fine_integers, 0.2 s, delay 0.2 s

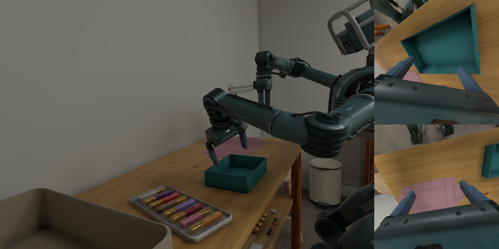R 416 -10 1001, 0 0 -100, 0 100 0, 110. L 448 361 876, -2 -43 -90, 59 72 -36, 110. Base. Camera 151 1135 1113, 50 -85 -15, -86 -50 -7
41648,-986,100097,5,31414,1,11000,44780,36061,87573,9237,28096,-6485,11000,0,0,0

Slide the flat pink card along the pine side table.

41636,-984,100111,8,31420,12,11000,49868,27941,87943,14845,25965,-5432,11000,-4,6,0
